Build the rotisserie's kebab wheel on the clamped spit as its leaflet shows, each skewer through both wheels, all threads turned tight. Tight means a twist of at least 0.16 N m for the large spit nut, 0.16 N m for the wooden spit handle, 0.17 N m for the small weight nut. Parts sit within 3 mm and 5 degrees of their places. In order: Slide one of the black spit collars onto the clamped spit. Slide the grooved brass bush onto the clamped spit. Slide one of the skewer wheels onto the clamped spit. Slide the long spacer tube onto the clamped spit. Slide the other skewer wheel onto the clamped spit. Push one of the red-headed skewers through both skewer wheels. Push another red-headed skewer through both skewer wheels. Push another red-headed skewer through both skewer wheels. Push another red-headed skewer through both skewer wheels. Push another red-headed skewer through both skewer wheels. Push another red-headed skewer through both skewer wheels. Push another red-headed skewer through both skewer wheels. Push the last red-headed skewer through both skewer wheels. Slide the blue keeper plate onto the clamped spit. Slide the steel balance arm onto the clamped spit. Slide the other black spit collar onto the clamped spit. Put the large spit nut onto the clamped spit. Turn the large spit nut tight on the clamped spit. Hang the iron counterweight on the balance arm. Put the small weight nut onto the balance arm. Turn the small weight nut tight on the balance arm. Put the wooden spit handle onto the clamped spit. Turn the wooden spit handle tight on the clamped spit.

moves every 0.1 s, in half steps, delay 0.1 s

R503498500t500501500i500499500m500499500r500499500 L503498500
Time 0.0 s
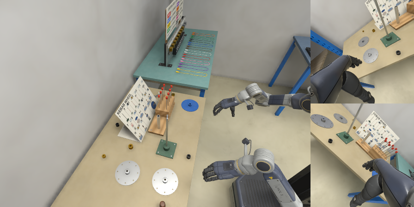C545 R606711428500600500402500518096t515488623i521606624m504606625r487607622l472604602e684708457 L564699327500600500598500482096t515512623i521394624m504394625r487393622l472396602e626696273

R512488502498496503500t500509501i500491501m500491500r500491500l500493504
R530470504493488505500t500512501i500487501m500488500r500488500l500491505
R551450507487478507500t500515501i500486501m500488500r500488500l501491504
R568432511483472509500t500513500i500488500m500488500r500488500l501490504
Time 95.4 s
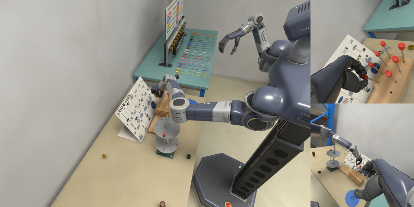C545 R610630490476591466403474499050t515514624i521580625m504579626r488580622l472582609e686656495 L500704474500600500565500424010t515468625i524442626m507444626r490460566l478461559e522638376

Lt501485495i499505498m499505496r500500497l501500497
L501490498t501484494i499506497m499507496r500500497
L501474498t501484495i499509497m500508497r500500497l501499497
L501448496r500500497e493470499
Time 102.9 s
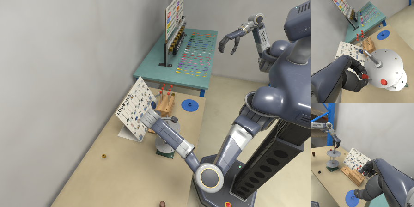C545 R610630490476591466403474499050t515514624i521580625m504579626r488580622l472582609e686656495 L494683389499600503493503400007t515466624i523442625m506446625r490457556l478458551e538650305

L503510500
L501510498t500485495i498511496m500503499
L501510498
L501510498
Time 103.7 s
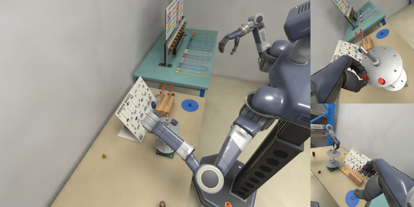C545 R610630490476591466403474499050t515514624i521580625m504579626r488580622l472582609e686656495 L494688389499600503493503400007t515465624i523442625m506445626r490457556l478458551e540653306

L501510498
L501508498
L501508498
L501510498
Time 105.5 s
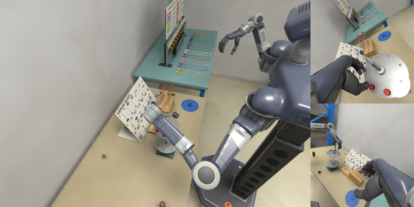C545 R610630490476591466403474499050t515514624i521580625m504579626r488580622l472582609e686656495 L497681397499600503494503400030t515476624i524431626m506431626r490459560l478460554e535650309

L533506619500478500500r500501505l501501504e458488566
L533510619500472500500r500500502e460490573
L535510620500466500500r500500502e460486586
L535512620500464500500
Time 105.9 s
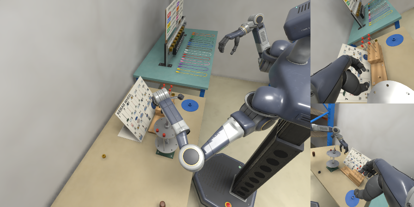C545 R610630490476591466403474499050t515514624i521580625m504579626r488580622l472582609e686656495 L504682427499600501513501401032t514477624i524429626m506429626r490460565l479461559e523645329

L533514619500462500500
L533514619500460500500
L532512617500460500500e492488629
L531512615500462500500e505488629
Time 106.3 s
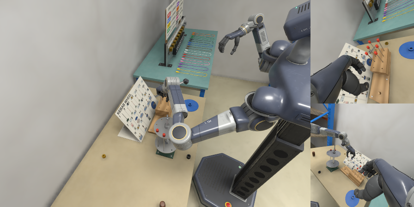C545 R610630490476591466403474499050t515514624i521580625m504579626r488580622l472582609e686656495 L511685450500600500538500407032t514477624i524429626m506429626r490460566l479461559e520644347

L529512602502466501500e516494621
L524510586500470503500e523492606
L517506562499478502500e523494580
L510504539500486500500e519498553
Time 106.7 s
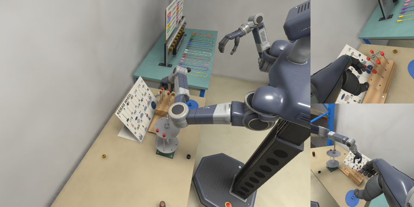C545 R610630490476591466403474499050t515514624i521580625m504579626r488580622l472582609e686655495 L517688473500600499560500420032t514476624i524429626m506429626r490460566l479461559e522641373

L505502517502492501500e510500523
Le503496510
L500500497
hold
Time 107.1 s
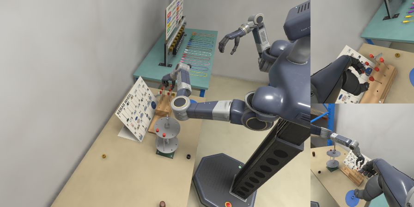C545 R610630490476591466403474499050t515514624i521580625m504579626r488580622l472582609e686655495 L519688479500600499565500424032t514476624i524429626m506429626r490460566l479461559e525641380

L500502497t501498500i500502500m500502500
L498520499t501499500
L496542499
L496554499501500498500
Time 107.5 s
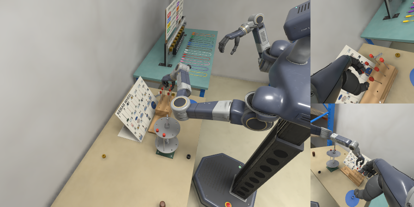C545 R610630490476591466403474499050t515514624i521580625m504579626r488580622l472582609e686656495 L518692479500600499565500424029t515475624i524431626m506431626r490460566l479461559e525643380

L496554499
L498544499
L501532498
L501516498502500501500
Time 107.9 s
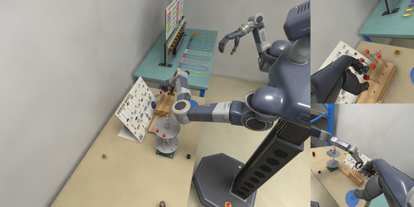C545 R610630490476591466403474499050t515514624i521580625m504579626r488580622l472582609e686656495 L517702480501600500565499424029t515475624i524431626m506431626r490460566l479461559e527648380

hold
hold
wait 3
L498496496
Le497492500
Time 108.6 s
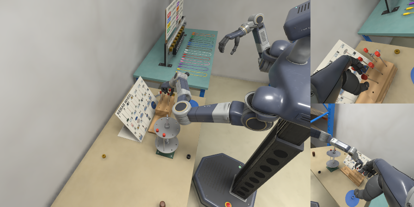C545 R610630490476591465403474499050t515514624i521580625m504579626r488580622l472582609e686656495 L517704480500600500565500424029t515475624i524431626m506431626r490460566l479461559e527649380

L501498496
hold
hold
L504500498
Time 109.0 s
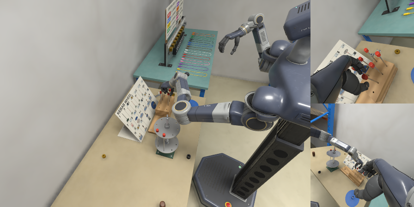C545 R610630490476591466403474499050t515514624i521580625m504579626r488580622l472582609e686656495 L517704480500600500565500424029t515475624i524431626m506431626r490460566l479461559e527648380

hold
L504498498
hold
hold
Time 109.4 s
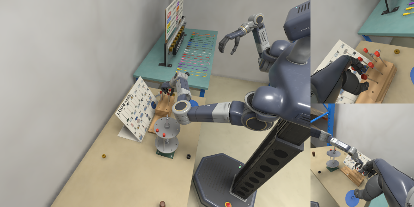C545 R610630490476591465403474499050t515514624i521580625m504579626r488580622l472582609e686656495 L518704480500600500565500424029t515475624i524431626m506431626r490460566l479461559e527648380

hold
Lt500495500i500506500m501506500
hold
Lt500495500i500506500m500506500
Lt500495500i500506500m500506500
Li500506500m500506500
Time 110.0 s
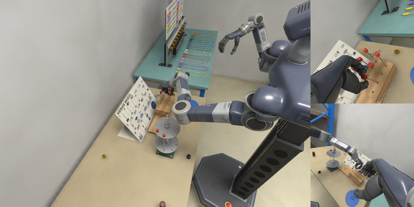C545 R610630490476591465403474499050t515514624i521580625m504579626r488580622l472582609e686656495 L518704480500600500565500424017t515470624i524438626m506438626r490460566l479461559e527648380

Lt500495500i500507500m500506500
Lt499495500i500507500m500507500
Lt500498499i500503499m500502499
Lt500492497i499504498m499504497r500500499
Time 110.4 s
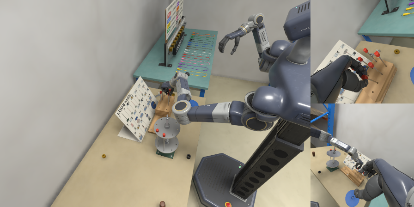C545 R610630490476591466403474499050t515514624i521580625m504579626r488580622l472582609e686656495 L518704480500600500565500424010t515468625i524444627m507443627r490460566l479461559e527648380

Lt501485495i498505497m499506496r500500497l500499498
Lt502482494i498507497m499508496l501500497
Lr500500497l501500497
L500490497i499508497r500500497l501499498
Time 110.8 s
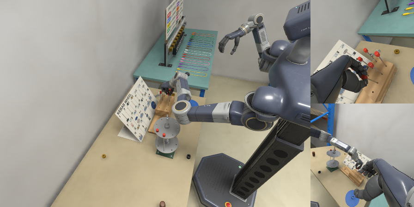C545 R610630490476591465403474499050t515514624i521580625m504579626r488580622l472582609e686656495 L518704480500600500565500424008t515466624i524444625m506444626r490460564l479461557e527648380

L500474497r500500497l501500498
L500452497r500500497l500500498
L502428497
L499410494500502500500r500499497l500500498e486456502
